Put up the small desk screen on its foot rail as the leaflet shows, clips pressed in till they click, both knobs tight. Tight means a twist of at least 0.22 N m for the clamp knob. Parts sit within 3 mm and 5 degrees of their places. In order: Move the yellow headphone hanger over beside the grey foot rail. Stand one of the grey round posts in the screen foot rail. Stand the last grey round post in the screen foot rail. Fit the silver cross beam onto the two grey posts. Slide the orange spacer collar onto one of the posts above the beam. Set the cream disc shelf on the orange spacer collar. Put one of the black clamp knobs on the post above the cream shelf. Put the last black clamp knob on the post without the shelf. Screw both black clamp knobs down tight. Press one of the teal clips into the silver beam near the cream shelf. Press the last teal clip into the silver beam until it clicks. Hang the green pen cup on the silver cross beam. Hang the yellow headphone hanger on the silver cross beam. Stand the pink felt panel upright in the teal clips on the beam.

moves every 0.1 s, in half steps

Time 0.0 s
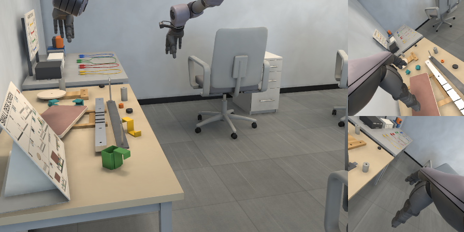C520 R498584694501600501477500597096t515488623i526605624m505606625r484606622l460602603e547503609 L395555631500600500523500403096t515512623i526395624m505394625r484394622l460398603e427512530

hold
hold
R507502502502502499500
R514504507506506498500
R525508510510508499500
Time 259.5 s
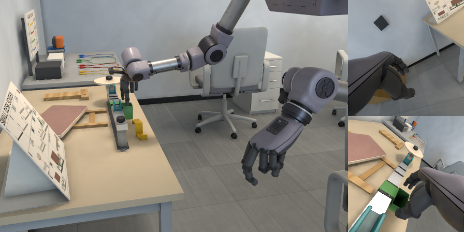C520 R449621630497600500477500597067t515506624i524587626m505587625r489540566l473537559e538566613 L550604432500600500592500540047t515484625i523423626m505422626r489460566l473462559e645570474

R514434476499496498500
R520440459499492498500
R528458443499490498500
R536478426499488496500
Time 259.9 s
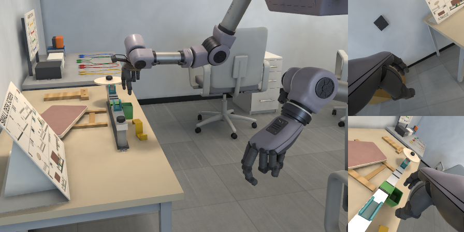C520 R453607622498600499472500596067t515506624i524587626m505587625r489540566l473537559e542568613 L550604432500600500592500540047t515484625i523423626m505422626r489460566l473462559e645570474

R540498423501486496500
R534516431501486498500
R528528443499490498500
R520532458499492498500
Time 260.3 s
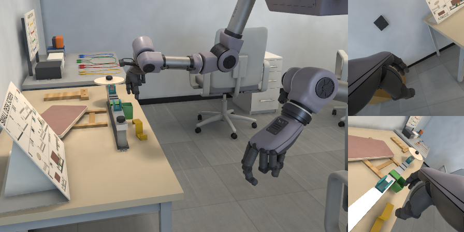C520 R461609607500600500463500593067t515506624i524587626m505587625r489540566l473537559e549572602 L550604432500600500592500540047t515484625i523423626m505422626r489460566l473462559e645571474

R512528476
R506522490
R503516497
R500508500
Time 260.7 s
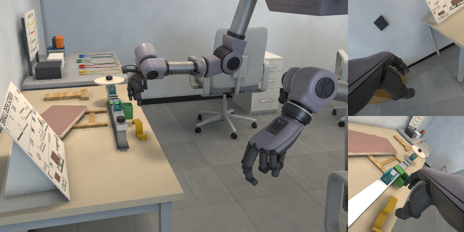C520 R462614604501600500461500592067t515506624i524587626m505587625r489540566l473537559e552573599 L550604432500600500592500540047t515484625i523423626m505422626r489460566l473462559e645570474

R500504500
hold
R500500500
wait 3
R500510500
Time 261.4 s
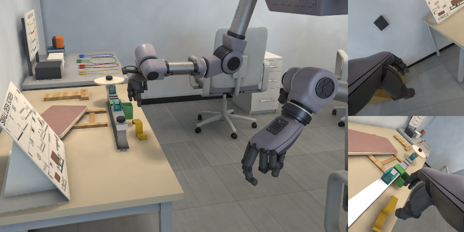C520 R462615604500600500461500592067t515506624i524587626m505587625r489540566l473537559e552573599 L550604432500600500592500540047t515484625i523423626m505422626r489460566l473462559e645570474

R500524500
R502544499
R502560499
R500568500
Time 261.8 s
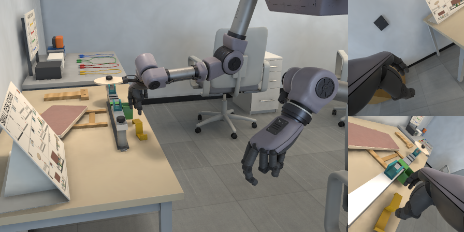C520 R462625604501600500461500592067t515506624i524587626m505587625r489540566l473537559e552573598 L550604432500600500592500540047t515484625i523423626m505422626r489460566l473462559e645570474

R499566498
R499552498
R500538500
R501524502
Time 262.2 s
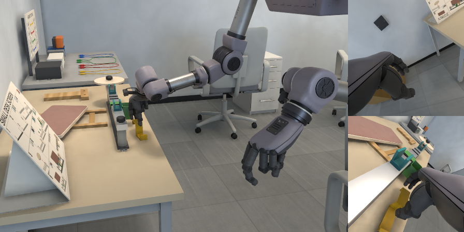C520 R462635603501600500461500592067t515506624i524587626m505587625r489540566l473537559e551573596 L550604432500600500592500540047t515484625i523423626m505422626r489460566l473462559e645570474

R500512500
R500504500
hold
hold
R500504500501500502500t500504500i500497500m500496500
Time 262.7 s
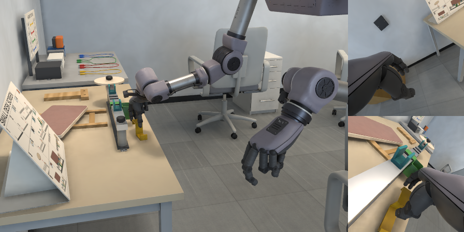C520 R462636603500600500461500592066t515506624i524587626m505587625r489540566l473537559e551573596 L550604432500600500592500540047t515484625i523423626m505422626r489460566l473462559e645570474

R500506500t500505500i500496500m500495500
R500506500t500505500i500496500m500495500
Rt500505500i500496500m500495500
Rt500504500i500495500m500495500
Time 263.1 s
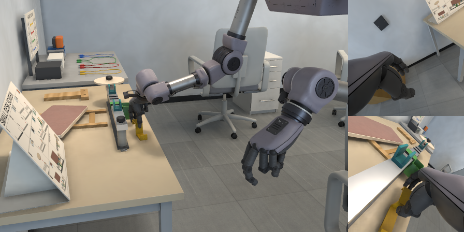C520 R462637604500600500461500592056t515511624i524582626m505581625r489540566l473537559e551573596 L550604432500600500592500540047t515484625i523423626m505422626r489460566l473462559e645570474

Rt500504500i500495500m500495500
Rt500504500i500495500m500495500
Rt500504500i500495500m500495500
Rt500499500i499495500m500499500
Rt500501500i500499500m500499500
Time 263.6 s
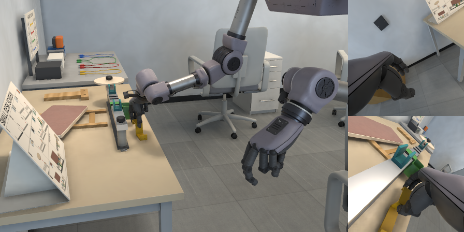C520 R462637604500600500461500592047t515514624i523576626m505576626r489540566l473537559e551573596 L550604432500600500592500540047t515484625i523423626m505422626r489460566l473462559e645570474

Rt501510499i500497499m500496498r500500499l500500499
Rt501519498i500494499m500492498r500500497l500500498
R500498500t502522496i499491498m500490497l500500497
R500490500i499490498r500500497
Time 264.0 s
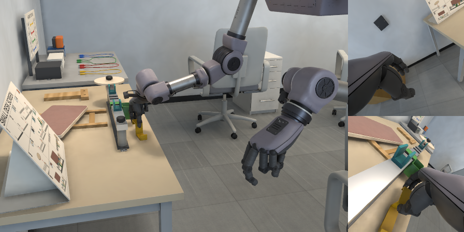C520 R462637604500600500461500592044t515516624i523576625m505575625r489540563l473537557e551573596 L550604432500600500592500540047t515484625i523423626m505422626r489460566l473462559e645570474

R500478500t502521496i499488498m500488497r500500497l500500498
R500456500l500500498
R500436500r500500497l500500498
R500412500
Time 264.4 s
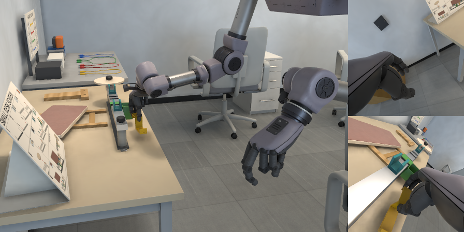C520 R462628603499600500461500592044t515516624i523575625m505575625r489540560l473537555e552573597 L550604432500600500592500540047t515484625i523423626m505422626r489460566l473462559e645570474

R501398502i499489498r500501497l500501498
R497390505500496500500
R492396510500492500500
R487412520499482498500t501521496r500501498l500501499
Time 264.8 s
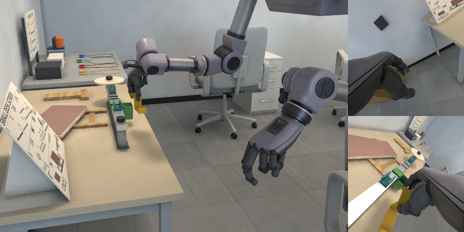C520 R462609604499600500460500591044t515516624i523575625m505575625r488541557l473538553e551573601 L550604432500600500592500540047t515484625i523423626m505422626r489460566l473462559e645570474

R480434532499470498500
R471460549502458499500
R466478559500448500500r500501500l500501499
R461490566500442500500
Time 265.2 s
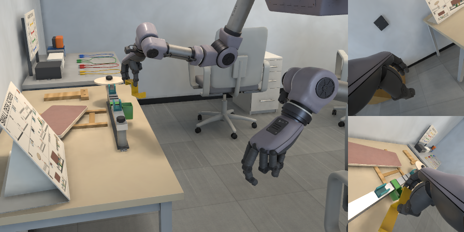C520 R456597614500600500435500576044t514516624i523575625m505575625r488542556l472539552e549569617 L550604432500600500592500540047t515484625i523423626m505422626r489460566l473462559e645570474

R459496571500438500500
R458498569500438500500
R457500571498436501500
R455500574499436502500
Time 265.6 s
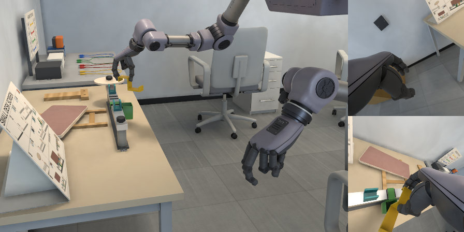C520 R448597628501600501408500539044t514516624i523575625m505575625r488543556l472540551e548555645 L550604432500600500592500540047t515484625i523423626m505422626r489460566l473462559e645570474

R457500573499436502500
R460502566498440501500
R461504564498444501500
R467508554499456502500
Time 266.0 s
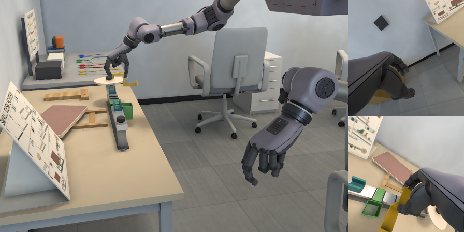C520 R439597642501600500400501495044t514516624i523575625m505575625r488543556l472540551e544539658 L550604432500600500592500540047t515484625i523423626m505422626r489460566l473462559e645570474

R474514542499466502500
R482518527501478502500
R490518515501488502500
R497516505
